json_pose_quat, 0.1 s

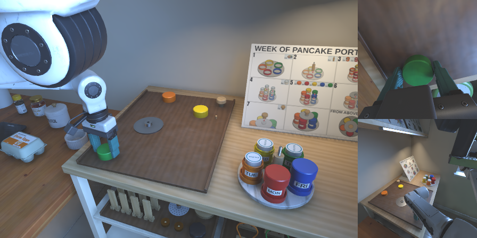R 552 163 30, 1 0 -100, -12 -99 0, 63. Base. Camera 51 -287 531, 79 31 -54, 33 -94 -5
{"arm": {"position": [0.552, 0.163, 0.030], "rotation": [0.000, -0.998, 0.059, -0.003], "gripper": 0.063}, "base": [0.000, 0.000, 0.000]}

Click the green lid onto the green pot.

{"arm": {"gripper": 0.053}}
